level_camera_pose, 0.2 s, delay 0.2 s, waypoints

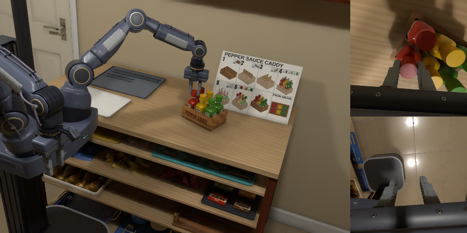R -308 721 893, 0 100 0, -39 0 -92, 40. L 154 819 1649, 1 100 0, 95 0 -32, 29. Base. Camera 962, 4 50 86, 100 -7 0
R423680473500600500461500408040 L538705662501600500595500468029 B500500500

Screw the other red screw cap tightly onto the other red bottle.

L538705662500600500532500405000
